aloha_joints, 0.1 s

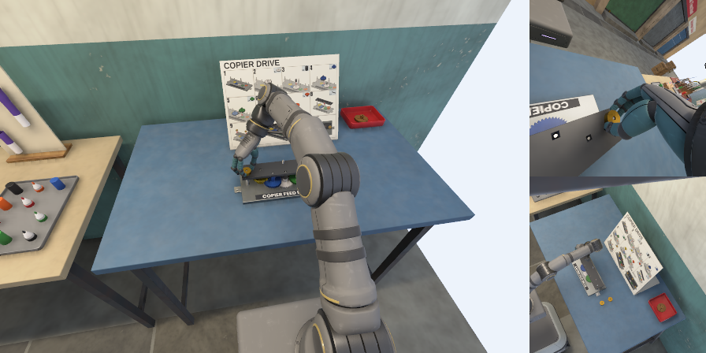R joints 3 46 13 53 25 97 -114, 516 118 77, 0 0 -100, -52 86 0, 19, tips 13 24 104, 20 55 105, 4 56 105. Torso joints 440. Base. Head -9 47. Camera 19 146 573, 68 -11 -73, -16 -99 0
[0.047, 0.809, 0.222, 0.927, 0.430, 1.688, -1.991, 0.24, 0.013, 0.024, 0.104, 0.020, 0.055, 0.105, 0.004, 0.056, 0.105, 0.440, 0.000, 0.000, 0.000, -0.161, 0.814]

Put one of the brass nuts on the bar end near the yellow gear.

[0.090, 0.631, 0.193, 1.216, 0.538, 1.411, -1.801, 0.05, 0.013, 0.040, 0.099, 0.019, 0.048, 0.103, 0.005, 0.047, 0.101, 0.440, 0.000, 0.000, 0.000, -0.161, 0.814]
